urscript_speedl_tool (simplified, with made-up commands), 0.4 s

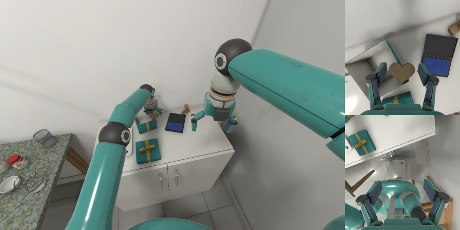R 125 348 277, 0 100 0, 100 0 -7, 96. L -116 600 606, 4 95 32, 99 0 -12, 76. Camera 700, 0 71 70, 100 0 0

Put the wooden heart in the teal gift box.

right: speedl(in_tool([0.000, 0.000, 0.000, 0.00, 0.00, 0.00]), a=5)
right: rq_move(0)
left: speedl(in_tool([0.001, 0.000, 0.002, 0.00, 0.00, 0.00]), a=5)
left: rq_move(96)
